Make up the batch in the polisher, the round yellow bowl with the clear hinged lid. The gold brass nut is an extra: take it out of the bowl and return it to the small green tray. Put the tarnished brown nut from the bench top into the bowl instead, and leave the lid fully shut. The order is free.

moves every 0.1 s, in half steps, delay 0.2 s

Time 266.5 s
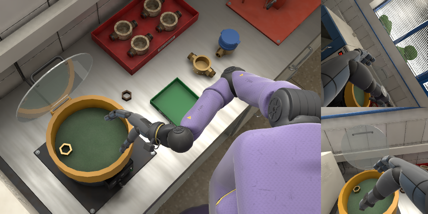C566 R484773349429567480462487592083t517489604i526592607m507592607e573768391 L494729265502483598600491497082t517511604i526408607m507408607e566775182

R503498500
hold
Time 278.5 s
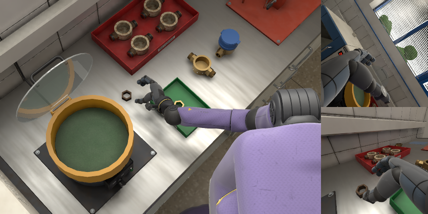C566 R498836415430568521519489598055t517505605i526576607m507576607e592784365 L494729265502483598600491497082t517511604i526408607m507408607e566775182

R464542509500504500500t500498500i500499500m500499500
R473536508
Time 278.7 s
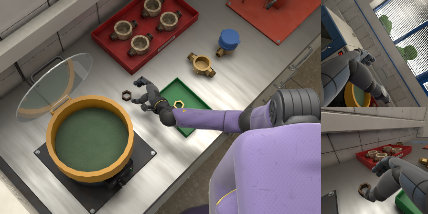C566 R494841416430568523520488597050t517509606i526575607m507575607e584784364 L494729265502483598600491497082t517511604i526408607m507408607e566775182

R481526506t500504500i500494500m500494500
R489516505t500511500i500488500m500488500
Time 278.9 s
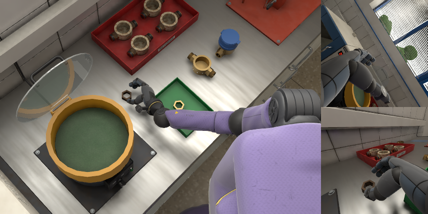C566 R490846417430568523521488597046t517510606i526573607m507573607e576783364 L494729265502483598600491497082t517511604i526408607m507408607e566775182

R496508502i500488500m500488500
R500502500t500508499i500494499m500497499
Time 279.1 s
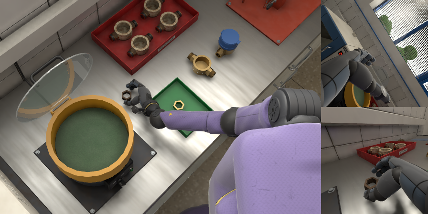C566 R488848417430568523521488597044t517511606i526570607m507570607e572782364 L494729265502483598600491497082t517511604i526408607m507408607e567775182

Rt501520495i500488496m500495498
Rt503533488i500479491m500490496
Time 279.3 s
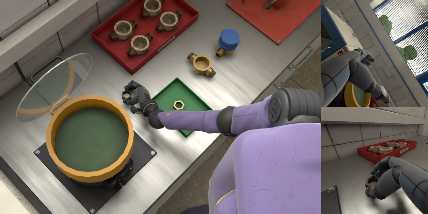C566 R487849417430568524521488597033t517516606i526564607m507564607e571781365 L494729265502483598600491497082t517511604i526408607m507408607e567775182

Rt503534486i500476490m500488496
Rt502535486i500474490m500485496
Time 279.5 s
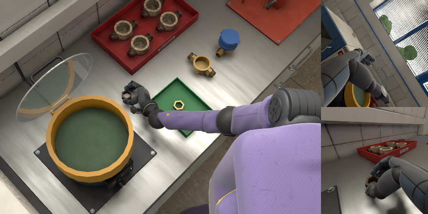C566 R487849417430568523521488597031t518518605i526564606m507564606e571781364 L494729265502482598600491497082t517511604i526408607m507408607e567775182

hold
Rt498533486
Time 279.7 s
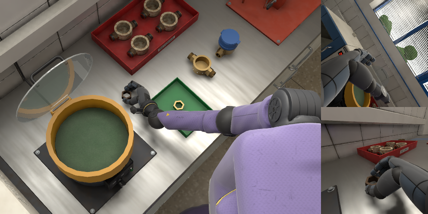C566 R487849417430568523521488597029t521520605i526564606m507564606e571781364 L494729265502482598600491497082t517511604i526408607m507408607e567775182

Rt498532487i500476490m500486496
R501496498t497528490i500479492m500488497
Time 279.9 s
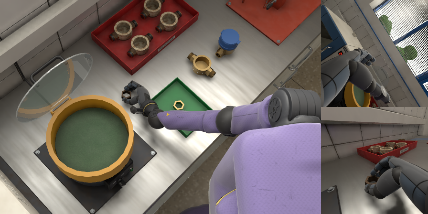C566 R487849417430568523521488597028t521520605i526564606m507564606e571781364 L494729265502483598600491497082t517511604i526408607m507408607e567775182

R503486500500496500500t496525492i500481493m500489497
R504470498500490500500t495523493i500482494m500490498
R504448498500484500500t495521494i500483495m500491498
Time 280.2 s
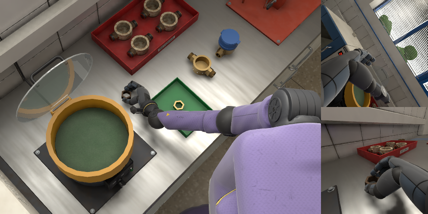C566 R487848417430568522520488597029t521519605i526564606m507564606e572782365 L494729265502483598600491497082t517511604i526408607m507408607e567775182

R505428496500478500500t495521494i500484495e571502531
R505408493500470500500t496520494i500485495m500492498e579490551
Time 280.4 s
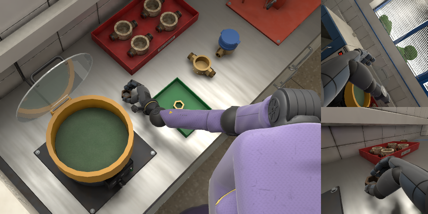C566 R487844417429568518515489598030t519519605i526564607m507564607e579783366 L494729265502483598600491496082t517511604i526408607m507408607e567775182

R502398487500466500500t497521494i500484495m500491498e573476566
R497394480500464500500t499526492i500481493m500489497e560462579
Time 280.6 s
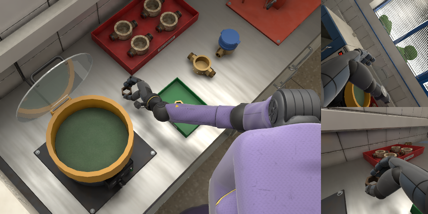C566 R488834416428568511504488599030t518518605i526564607m507564607e588782371 L494729265502483598600491496082t517511604i526408607m507408607e567775182

R492396473500464500500t500530489i500478491m500487496e545450585
R487400466500464500500t500532488i500477491
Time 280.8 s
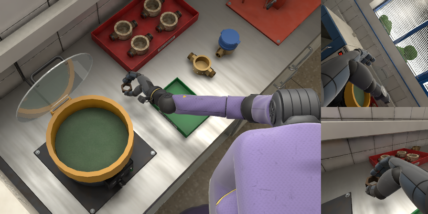C566 R488823414427568501491488599030t517518605i526564607m507564607e594778380 L494729265502483598600492497082t517511604i526408607m507408607e566775182

R482404460500462500500
R474412450498462499500
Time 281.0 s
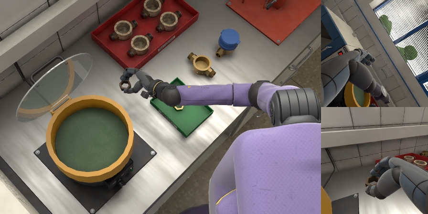C566 R486812411427568492477488597030t518518605i526564606m507564606e598772389 L494729265502483598600491497082t517511604i526408607m507408607e566775182

R468422441498464499500e481440562
R461436434500464500500t500530489i500478491e465450549
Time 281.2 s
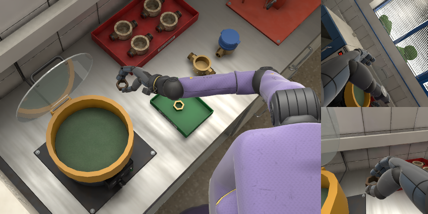C566 R483802405430568481464488592029t518519605i526564606m507564606e598765396 L494729265502483598600491497082t517511604i526408607m507408607e566775182

R456450427500464500500t499528491i500479493m500489497e453460535
R449466423500464500500t499526491i500481493e443474521
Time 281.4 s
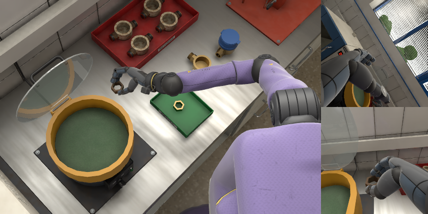C566 R479795398433569472451488587029t518519605i526564606m507564606e594760402 L494729265502483598600491497082t517511604i526408607m507408607e566775182

R444480419500464500500t498525492m501490497e435484508
R445496418498466499500t498524493i500482494e431494498
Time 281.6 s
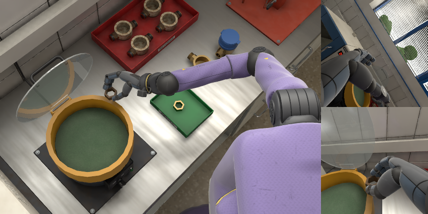C566 R473791389437569463440488579030t518518605i526564607m507564607e588757404 L494729265502483598600491497082t517511604i526408607m507408607e566775182

R444508419498466499500t498523493i500483494e429498489
R443520421500464500500e425498481
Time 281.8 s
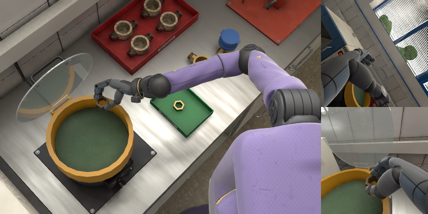C566 R467791380443569455430489571030t517518605i526564606m507564607e581756404 L494729265502483598600491497082t517511604i526408607m507408607e566775182

R445530422500464500500m501491497e420496478
R450538428500466500500t499526491i500481493m501489497e420490475
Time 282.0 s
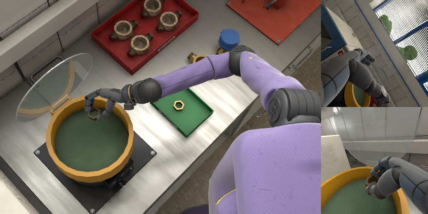C566 R461793371450569447421489560030t517518605i526564606m507564606e573756402 L494729265502483598600491497082t517511604i526408607m507408607e567775182

R454540436500470500500t499529490i500479492m501488497
R462538449500474500500t499530489i500478491
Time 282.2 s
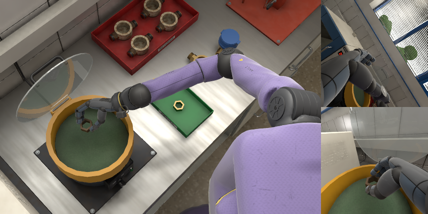C566 R455798362458569441414489549030t517518605i526564606m507564606e564755399 L494729265502483598600491497082t517511604i526408607m507408607e567775182

R474536460500478497500t499531489m501487496
R483524476500486500500
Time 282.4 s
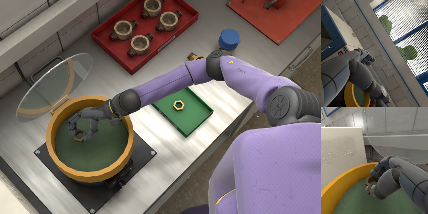C566 R450802356464569437409489540030t517518605i526564606m507564606e556752397 L494729265502483598600491497082t517511604i526408607m507408607e567775182

R492514487500492500500
Rt499530490i500478492m501488497
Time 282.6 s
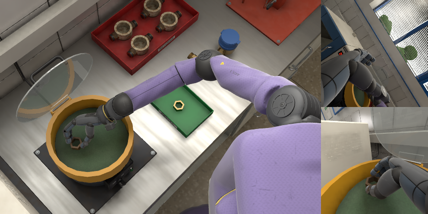C566 R448805353467569435407489535030t517518605i526564606m507564606e549749395 L494729265502483598600491497082t517511604i526408607m507408607e567775182

hold
hold
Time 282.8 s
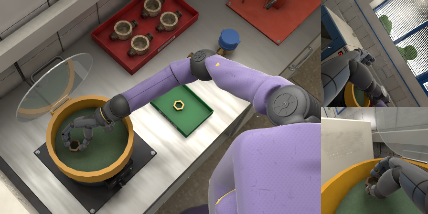C566 R447806353469569435406489533030t517518605i526564606m507564606e547747394 L494729265502483598600491497082t517511604i526408607m507408607e567775182

R504498498t499527491i500480493m501489497
Rt498526491i500481493m501490497
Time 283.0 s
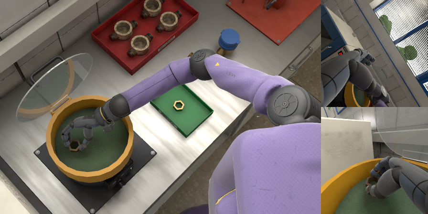C566 R448806353469569435406489533030t517518605i526564607m507564607e547747394 L494729265502483598600491497082t517511604i526408607m507408607e567775182

Rt498525492i500482494m501490497
R502498497
Rt499527491i500480493m501489497
Rm501489497
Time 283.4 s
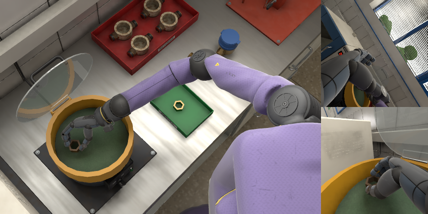C566 R448807353469569435406489533030t517518605i526564607m507564607e547747394 L494729265502483598600491497082t517511604i526408607m507408607e567775182

R504496498m501489497
Rm501489497
hold
R504500498
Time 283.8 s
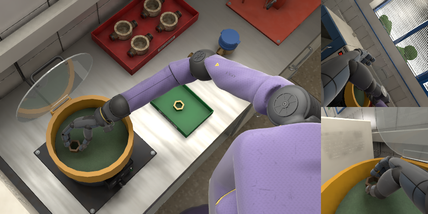C566 R448807353469569435406489533030t517518605i526564607m507564607e547747394 L494729265502483598600491497082t517511604i526408607m507408607e567775182

R504506498
R504514498502500501500
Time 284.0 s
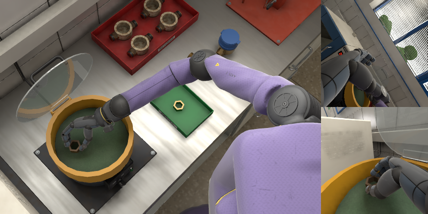C566 R448807353469569435406489533030t517518605i526564607m507564607e547747394 L494729265502483598600491497082t517511604i526408607m507408607e567775182

R503520500
R504524498
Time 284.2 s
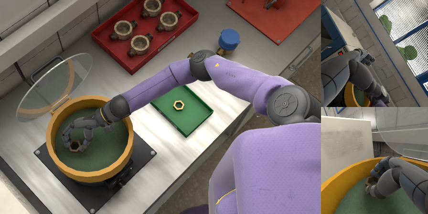C566 R448808353469569435406489533030t517518605i526564607m507564607e547748393 L494729265502483598600491497082t517511604i526408607m507408607e567775182

R503520500
R504514498t499514497i500490497m500494499
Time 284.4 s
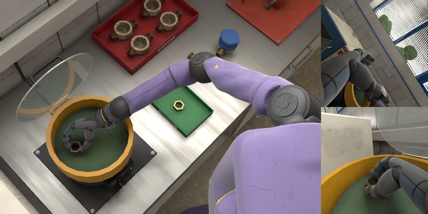C566 R448811353469569435406489533030t517518605i526564607m507564607e546749392 L494729265502483598600491497082t517511604i526408607m507408607e567775182

R504510498t500501500i500501500m500501500
Rt500498500i500502500m500502500
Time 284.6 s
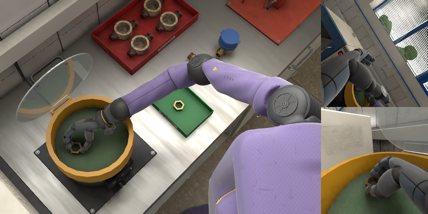C566 R448813353468569435406488533030t517518605i526564606m507564607e546749391 L494729265502483598600491497082t517511604i526408607m507408607e567775182

Rt500496500i500504500m500504500
R506506499t499493500i500506500m500506500
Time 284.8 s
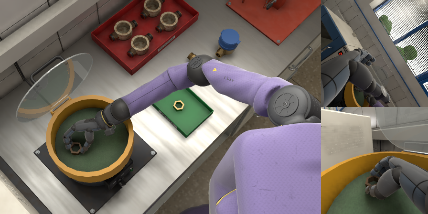C566 R448813353468569435406488533032t518517606i526565607m507565607e545750391 L495729265502482598600491497082t517511604i526408607m507408607e567775182

Ri500506500m500506500
Rt499497500m500506500
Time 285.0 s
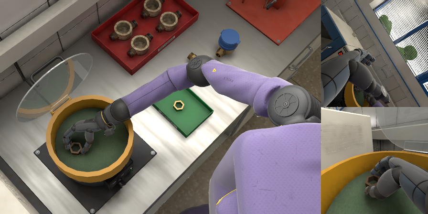C566 R447813353468569435406488533036t518514606i526566606m507566606e545750390 L494729265502482598600491497082t517511604i526408607m507408607e567775182

Ri500501500
Ri500499500m500503500
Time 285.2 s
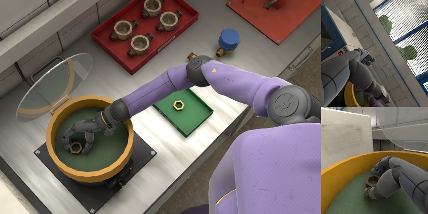C566 R448814353468569435406488533043t518512606i526570606m507570606e545750390 L494729265502482598600491497082t517511604i526408607m507408607e567775182

R506498499t498494500i500502500m500507500
R508488503t498493500m500508500
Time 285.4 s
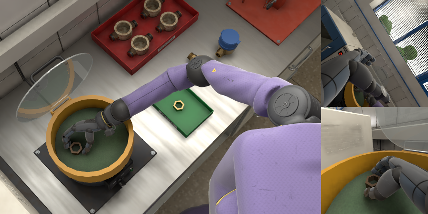C566 R448814353468569435406488533044t518511606i526571606m507571606e545750390 L494729265502483598600491497082t517511604i526408607m507408607e567775182

R512468504503502500500t497490499i500504500m500508500
R517442507506502502500t499495500m500502500
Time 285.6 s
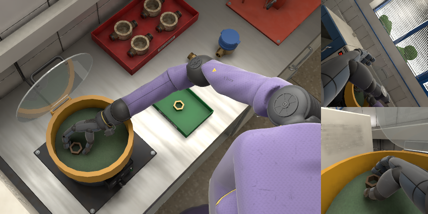C566 R448813353469569435406489533051t517508606i526574606m507574606e546749391 L494729265502483598600491497082t517511604i526408607m507408607e567775182

R524422512509504504500t500497500i500503500m500503500
R526406516511506505500e552498537
